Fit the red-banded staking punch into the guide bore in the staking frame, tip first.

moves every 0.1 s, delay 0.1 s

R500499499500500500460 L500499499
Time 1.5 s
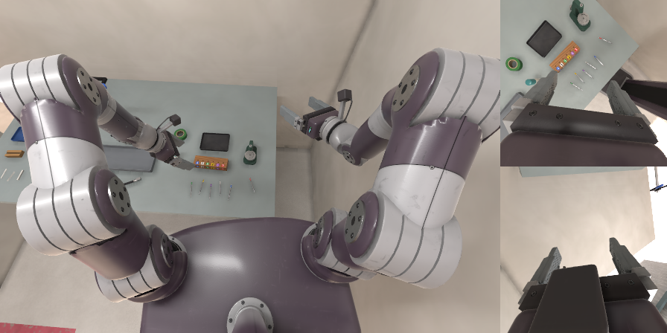C562 R533627370450529582413483453094e554546298 L445670352538590520547500412094e433557310

R500499499494504510460
R500499498484509527460
R500499498478513538485
R501499499476515541500
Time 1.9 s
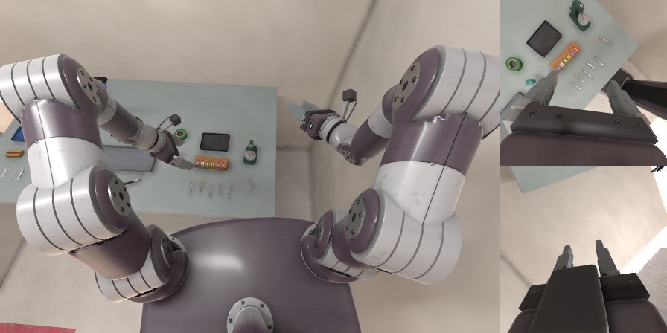C562 R533627370450529581417456465040e554545299 L446670352538590520547500412094e433557310

R500500499475515541500
R500499498475514541500
R500499498476514541500
R500499499476515541500
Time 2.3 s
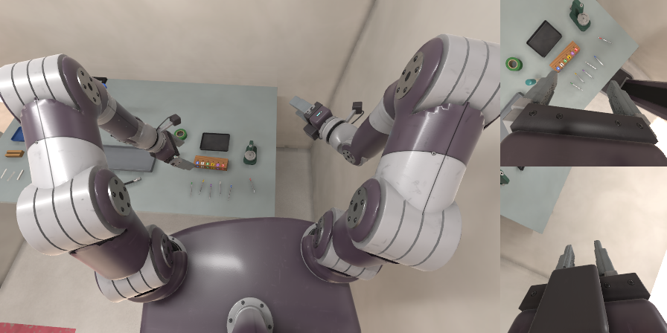C562 R533627370450529581456410505040e555544301 L446670352538590520547500412094e433557310

R500499499475515541500
R500499499475515541500
R500500499476514541500
R500499499476514541500
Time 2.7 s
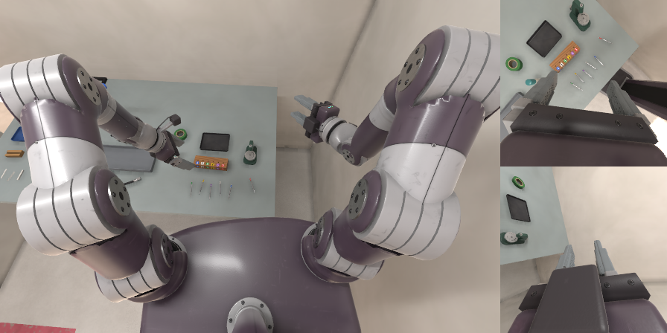C562 R533627370450529582517411542040e556543304 L446670352538590520547500412094e433557310

R500499499475515541500
R500499499475515541500
R497509498477512529500
R491524497480507511500
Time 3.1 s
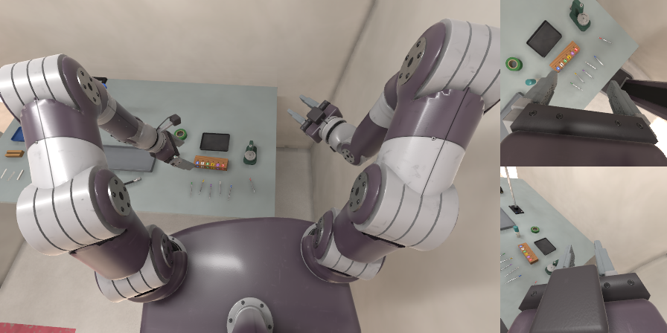C562 R532628370451532581571461558040e556543306 L446670352538590520547500412094e433557310

R487534497481504498500
R486536496481503494500
R486536495481502493500
R486535495482502493500
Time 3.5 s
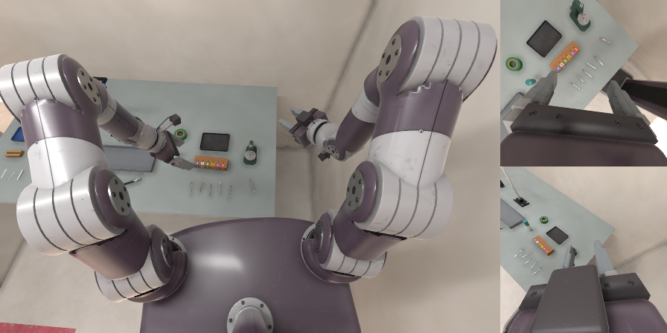C562 R527641369456552573573473563040e552544310 L446670352538590520547500412094e433557310

R487536495482503492500
R487537495482503491500
R487536494482503491500
R486536494483503491500
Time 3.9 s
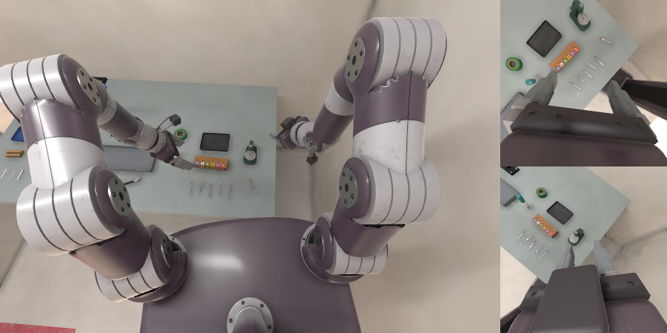C562 R522657368466574558572482566040e544547315 L446670352538590520547500412094e433557310

R486536494483504491500
R487537494483505491500
R487536495484505491500
R487536495484506491500
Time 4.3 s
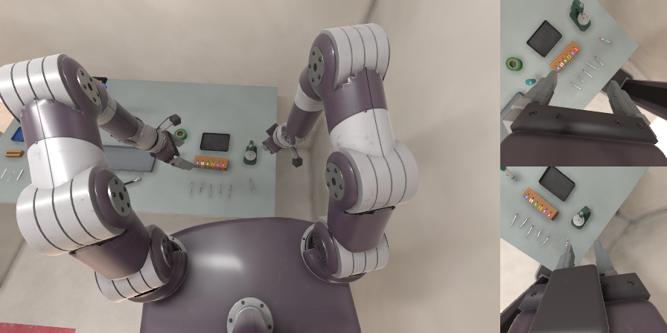C562 R516673366480590539575488566040e534554323 L446670352538590520547500412094e433557310

R486536495484507491500
R486537494484508492500
R486537493485509492500
R487536494486509492500
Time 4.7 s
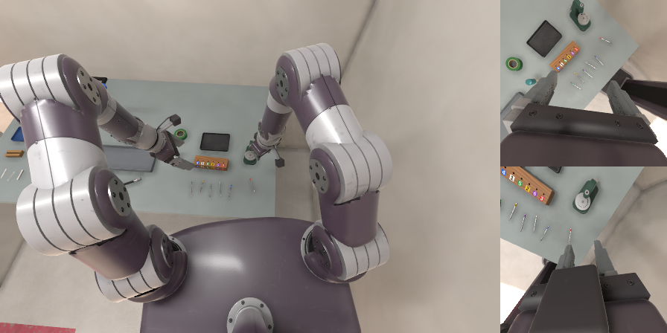C562 R510690364494598518580494559040e524566329 L446670352538590520547500412094e433557310

R486536494486510493500
R485537494486511494500
R485539494486513495500
R486539495486513497500
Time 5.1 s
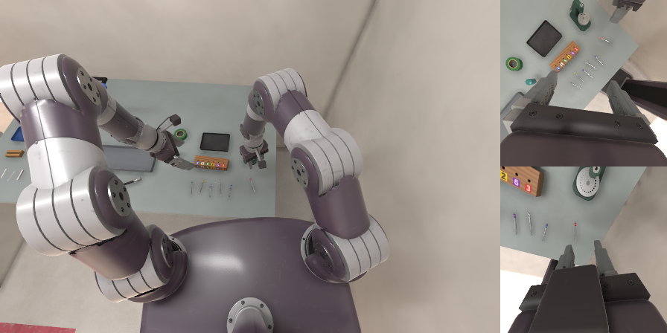C562 R504706362507600496588496547040e514583335 L446670352538590520547500412094e433557310

R490537495488512498500
R495534496491510499500
R498527497494508500500
R500520498496506500500
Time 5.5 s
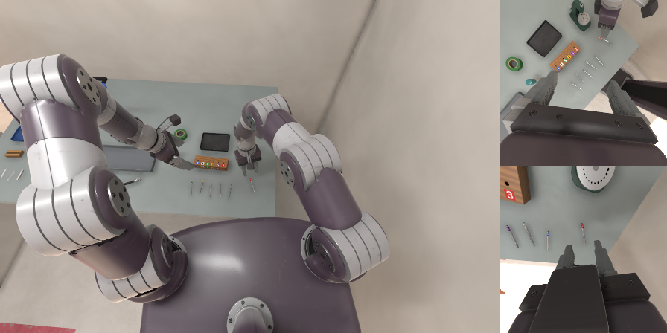C562 R500721360509597478595499532040e511603339 L446670352538590520547500412094e433557310

R501512499498504500500
hold
hold
hold
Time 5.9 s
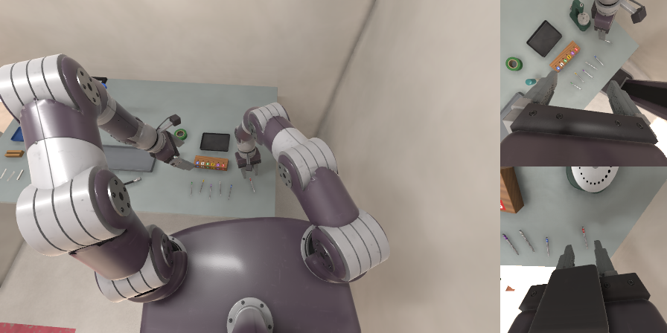C562 R500726359508596475596500528040e512611340 L446670352538590520547500412094e433557310

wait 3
R501499499
hold
hold
R502510498500499500482
R503521497
R504525497
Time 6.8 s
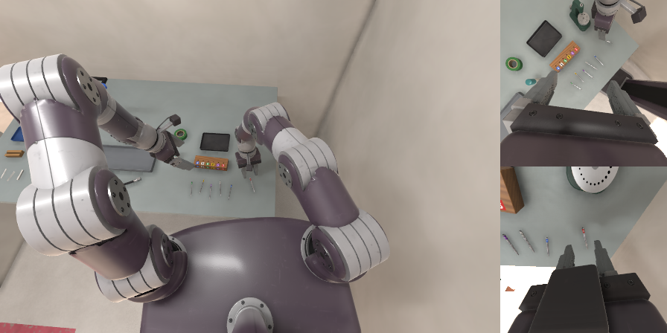C562 R500727360508597475596500528040e512613340 L446670352538590520547500412094e433557310

R503522497
R502516498
R501512498
R501508499
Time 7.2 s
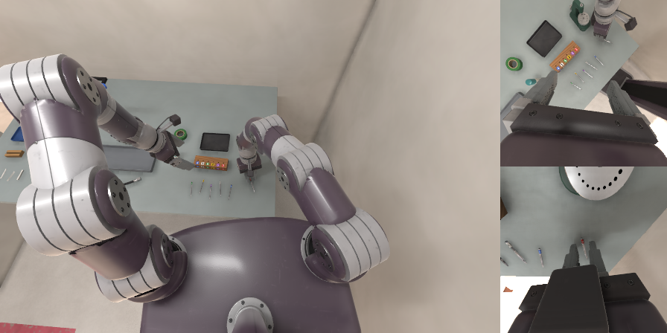C562 R501736358508596475596500529022e512622339 L446670352538590520547500412094e433557310

R501506498
hold
R500500499
hold
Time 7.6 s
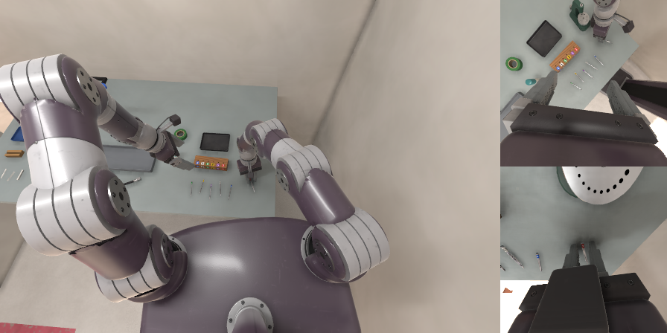C562 R501739358508597475596500529022e513625339 L446670352538590520547500412094e433557310

hold
R500500499500499500478
hold
R501500499500500500500
hold
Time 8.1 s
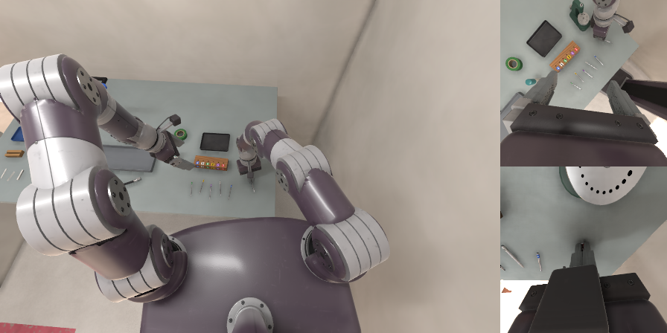C562 R501739359508597475596500530004e513625339 L446670352538590520547500412094e433557310

R502494499501499500500
R502483500503497500500
R501468501505495500500
R501454501506493500500
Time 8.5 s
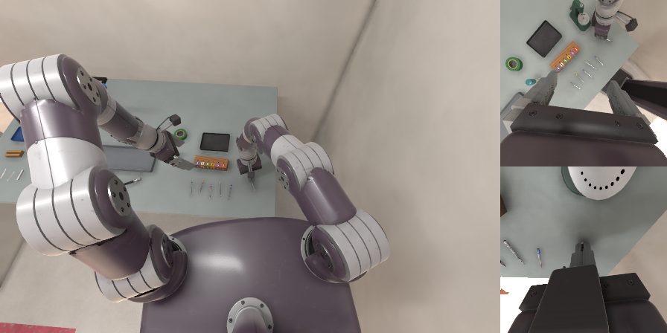C562 R501735359508597478595499532004e512621339 L446670352538590520547500412094e433557310

R501450503508490500500
R502455506510488501500
R502466511512487503500
R503479514513488505500
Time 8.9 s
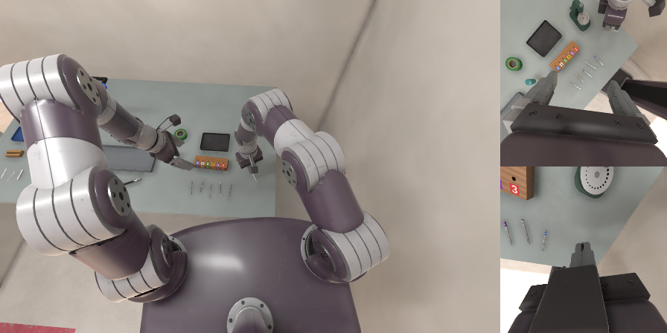C562 R501716361509599493589495545004e511598338 L446670352538590520547499412094e433557310

R503488516514489506500
R502490517514489508500
R501490516513489509500
R501490516513490510500
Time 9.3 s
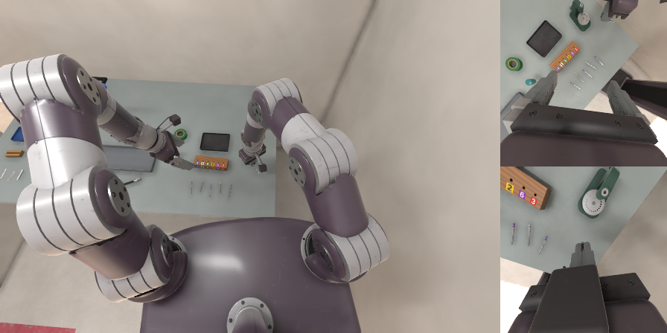C562 R502711368498599513581494559004e514590336 L446670352538590520547500412094e433557310

R501489516513491512500
R501489516512492513500
R500489515511493514500
R501489514511493515500
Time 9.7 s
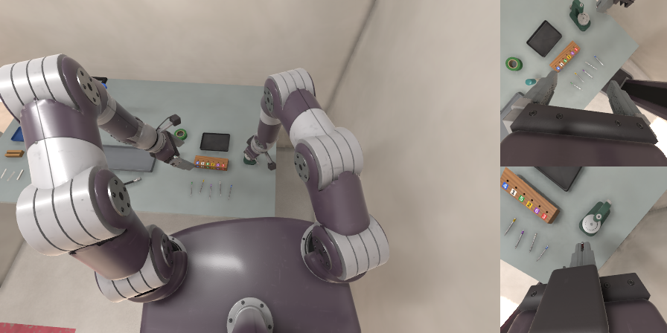C562 R502707375479593529573496568004e520586339 L446670352538590520547500412094e433557310

R501488514511493515500
R501488513511493516500
R500489513511494516500
R500489513510494516500
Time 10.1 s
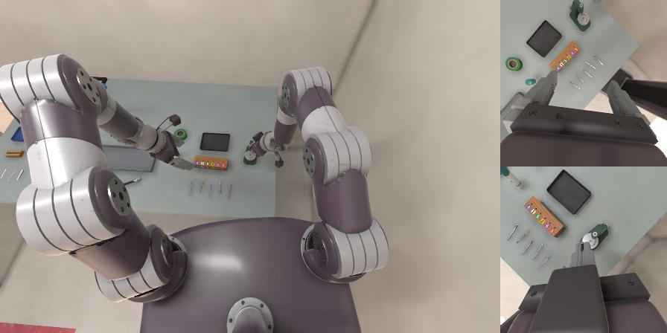C562 R501702381456581539567500574004e529587342 L446670352538590520547500412094e433557310

R501489513510494516500
R501488513511494516500
R501488512511494515500
R501488511511493515500
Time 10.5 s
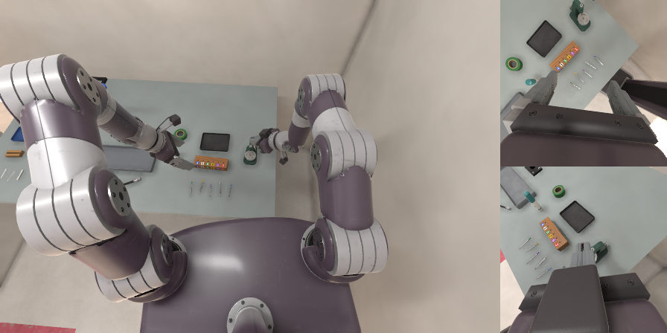C562 R501697387436562545560503580004e539593345 L446670352538590520547500412094e433557310

R500491509511493515500
R500495508511492515500
R500500506510493513500
R500505503508494511500
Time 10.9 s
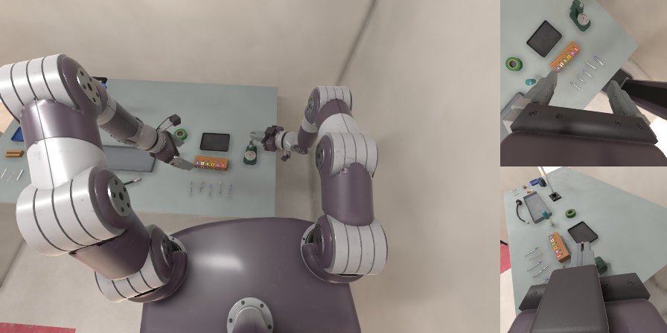C562 R501694391420540545550502587004e547603347 L446670352538590520547500412094e433557310

R500508500506495508500
R500508499505496506500
R500505499503498504500
R500502498
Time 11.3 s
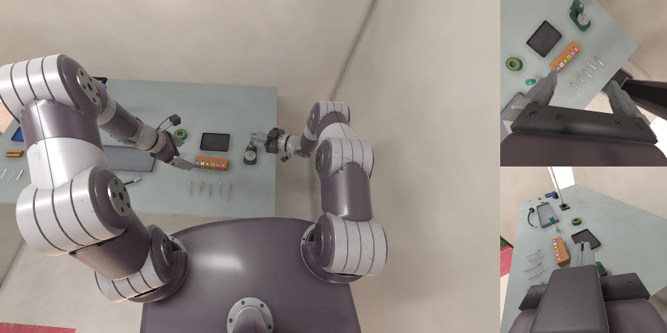C562 R501697391413527542543500590004e550615347 L446670352538590520547500412094e433557310

hold
hold
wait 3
R499499499
hold
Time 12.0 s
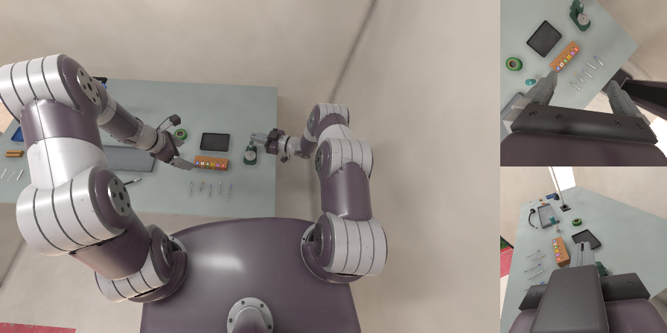C562 R501698391413526542543501590004e551617346 L446670352538590520547500412094e433557310

hold
hold
R500503498501500500500
R499507498
R499507499
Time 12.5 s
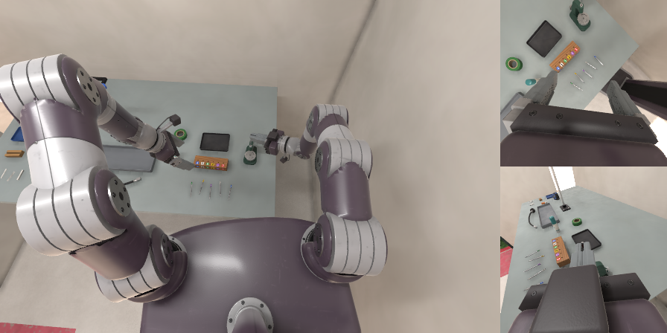C562 R500699391413526542543500590004e550617346 L446670352538590520547500412094e433557310

R500506499
R500504499
R500503499
R500503499
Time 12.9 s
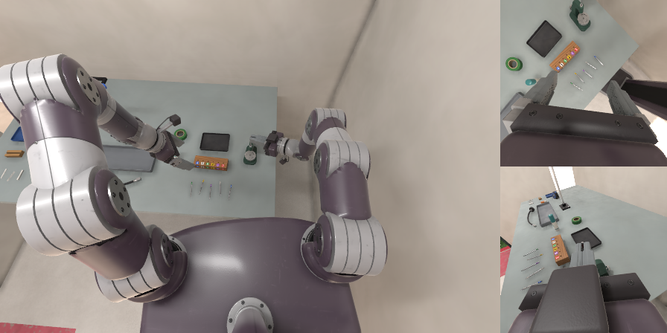C562 R500702391413526542543500590004e550621346 L446670352538590520547500412094e433557310

R501503499
hold
hold
hold
R499501499
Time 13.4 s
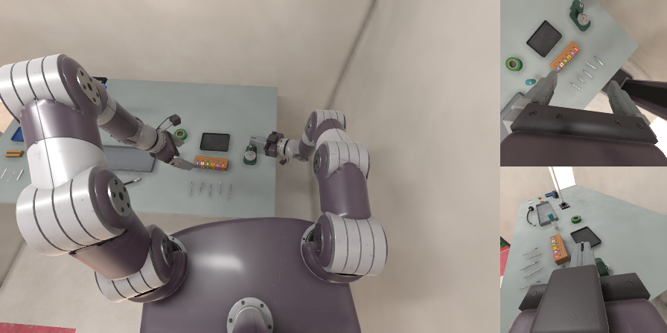C562 R500703391413526542543500590004e550622346 L446670352538590520547500412094e433557310

R499504499
R500506499
R500506499
R500507499
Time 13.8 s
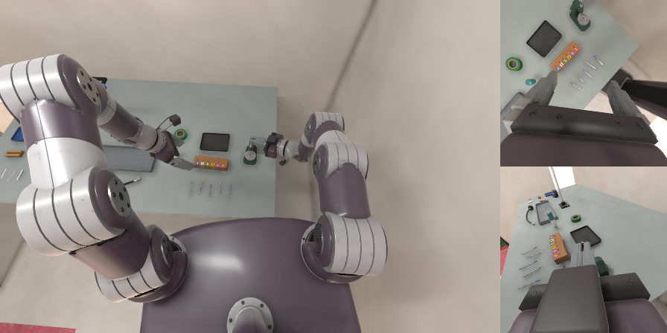C562 R500705391413526542543500590004e550624345 L446670352538590520547500412094e433557310

R500509499
R500510498
R500512498
R500512498
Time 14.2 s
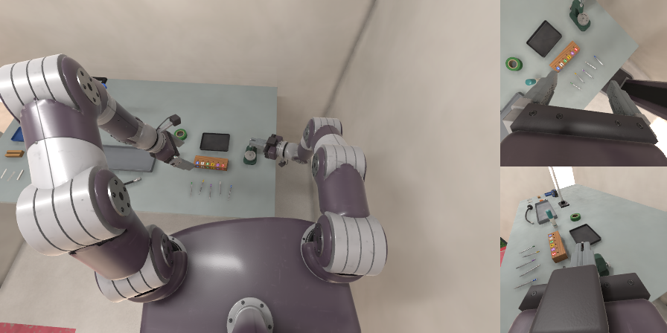C562 R500708392413525542544500590004e550628345 L446670352538590520547500412094e433557310

R500511498
R500508498
R500505498 L500499498
hold
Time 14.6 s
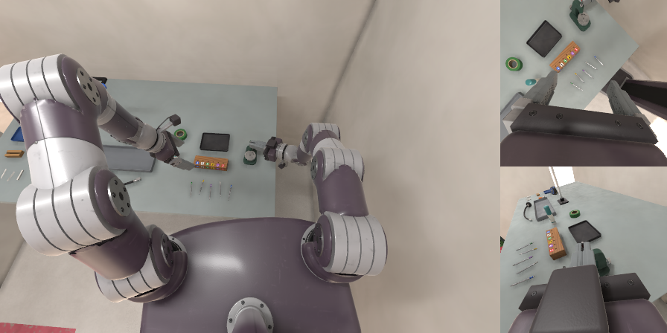C562 R500712391413526542543500590004e550632343 L446670352538590520547500412094e433557310

hold
hold
R500500498500500499540
R500500498500500499540
R500499499500500500532
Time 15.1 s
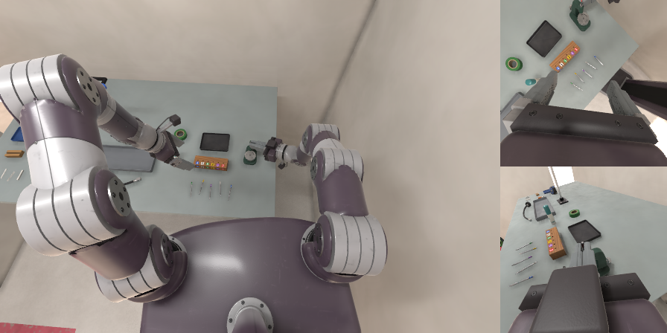C562 R500713391413526542544500590018e550633343 L446670351538590520547500412094e433557310

hold
hold
hold
R503496498
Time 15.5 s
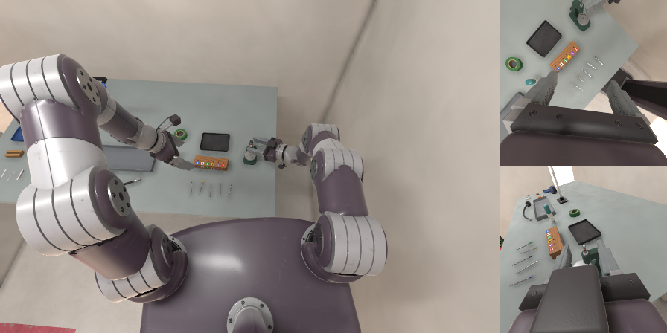C562 R500713391413526542544500590050e550633343 L446670352538590520547500412094e433557310

R508491495
R514484492
R519475491
R520467489
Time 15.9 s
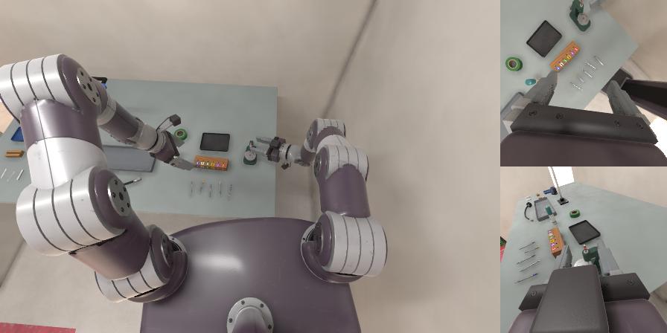C562 R504709389413526542544500590050e552629344 L446670351538590520547500412094e433557310

R519461490
R516461491
R512468493
R507480495
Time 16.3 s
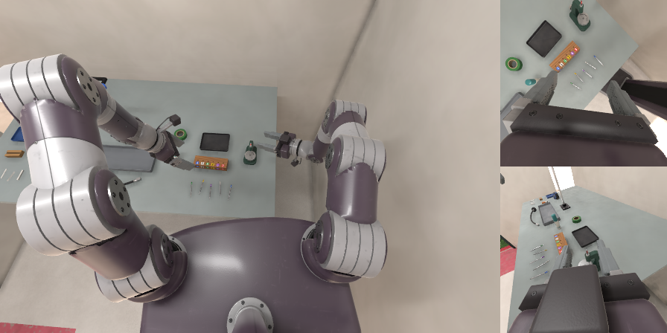C562 R512694386414527543544500590050e559613345 L446670352538590520547500412094e433557310

R503490497
hold
hold
hold
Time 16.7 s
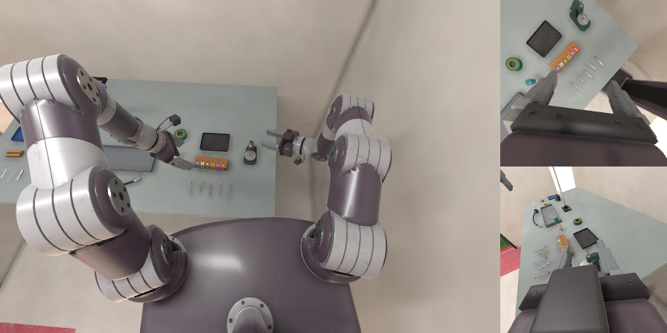C562 R513690385413526542544500590050e561608345 L446670352538590520547500412094e433557310

hold
R500499499
hold
hold
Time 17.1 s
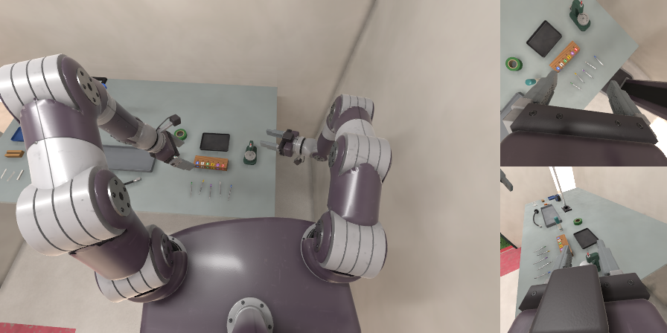C562 R513690385413526542544500590050e561608345 L446670352538590520547500412094e433557310

hold
hold
hold
hold
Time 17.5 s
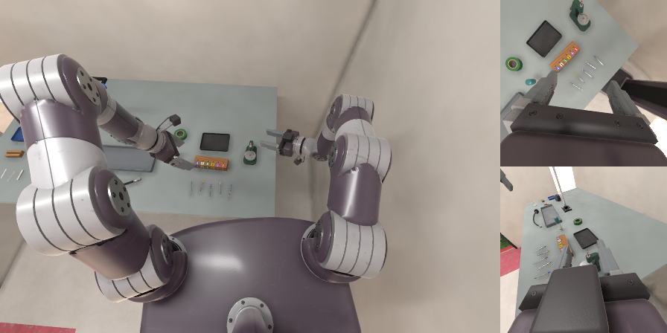C562 R513690385413526542544500590050e561608345 L446670352538590520547500412094e433557310

done
